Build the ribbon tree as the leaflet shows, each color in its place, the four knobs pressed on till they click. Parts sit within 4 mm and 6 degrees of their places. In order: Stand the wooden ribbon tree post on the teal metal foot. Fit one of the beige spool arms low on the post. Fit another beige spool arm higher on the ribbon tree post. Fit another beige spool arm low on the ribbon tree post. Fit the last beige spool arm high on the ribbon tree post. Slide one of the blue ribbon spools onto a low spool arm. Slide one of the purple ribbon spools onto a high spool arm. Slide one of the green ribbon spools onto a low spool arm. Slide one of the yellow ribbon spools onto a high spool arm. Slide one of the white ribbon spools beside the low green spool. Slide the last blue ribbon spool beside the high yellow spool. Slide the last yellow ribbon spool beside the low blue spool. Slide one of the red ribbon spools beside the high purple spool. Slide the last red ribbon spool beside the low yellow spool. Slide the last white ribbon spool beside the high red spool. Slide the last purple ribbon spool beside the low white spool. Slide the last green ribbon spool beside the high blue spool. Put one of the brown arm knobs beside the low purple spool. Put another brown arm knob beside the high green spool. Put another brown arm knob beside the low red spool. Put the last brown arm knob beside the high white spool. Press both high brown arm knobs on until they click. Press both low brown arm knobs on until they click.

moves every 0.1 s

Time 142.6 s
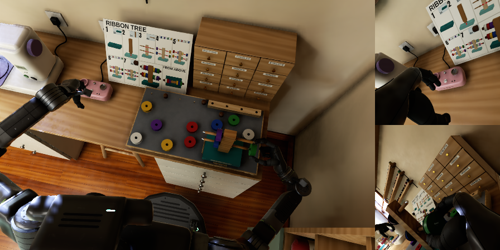C567 R565733321402498522522480595041t515519624i523576625m506575625r490543556l478541551e553735233 L392719373500600500514500401059t515490624i524416625m506417625r490460566l479461560e340677293

R495500501
R495499501
hold
hold
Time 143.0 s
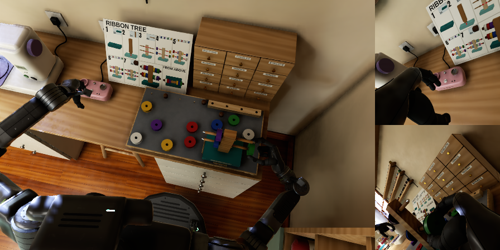C567 R563733321402498522522480595041t513519624i523575625m506575625r490543556l478541551e552736233 L392719373500600500514500401059t515490624i524416625m506417625r490460566l479461560e340677293

hold
R492499502
R484499504
R479499505
R479499504500500499500
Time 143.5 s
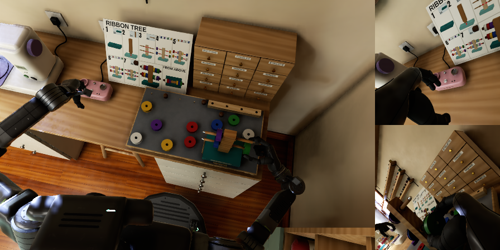C567 R559733322402498522522480595041t513519624i523575625m506575625r490543556l478541551e549737232 L392719373500600500514500401059t515490624i524416625m506417625r490460566l479461560e340677293

R479499505
R479499505t503529492i499485497
R481499504
R484499503
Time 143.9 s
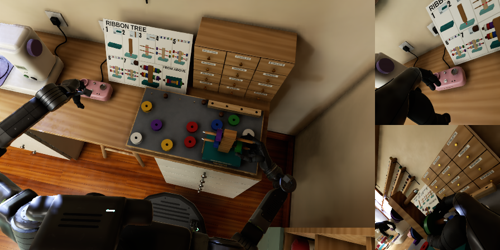C567 R550733324402499522522479595041t513519624i523575625m506575625r490543556l478541551e544739231 L392719373500600500514500401059t515490624i524416625m506417625r490460566l479461560e340677293

R491499502500500499500
hold
hold
hold
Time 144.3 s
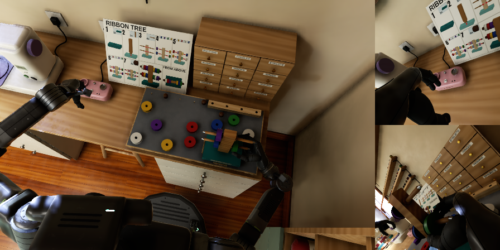C567 R548733324402499522522479595041t514519624i523575625m506575625r490543556l478541551e543739231 L392719373500600500514500401059t515490624i524416625m506417625r490460566l479461560e340677293

hold
Rt502515497i499492499m500493498
Rt500499500i500499500m500499500
Ri500501500m500501500
Rt500499500i500502500m500502500
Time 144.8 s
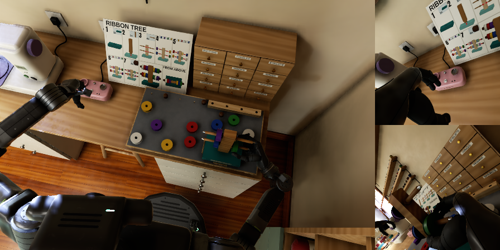C567 R548733324402499522522479595045t514516624i523576626m506576626r490543556l478541551e543739231 L392719373500600500514500401059t515490624i524416625m506417625r490460566l479461560e340677293

Rt500499500i500502500m500502500
Rt500498500i500503500m500503500
Rt500492500i500507500m500507500r500498503l500500502
Rt501494500i500506500m500506500r500499503l500499503
